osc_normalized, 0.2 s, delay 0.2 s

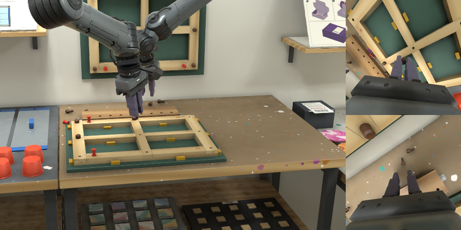R 358 -185 69, 31 -24 -92, -63 -78 -1, 23. L 106 -24 98, 11 -19 -98, -49 84 -22, 13. Base. Camera -1243 595 608, 83 -46 -33, -48 -88 2

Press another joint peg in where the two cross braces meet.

[0.003, -0.008, -0.011, 0.000, 0.000, 0.000, 0.50, -0.010, 0.004, -0.004, 0.025, 0.005, 0.004, 0.99, 0.000, 0.000, 0.000]
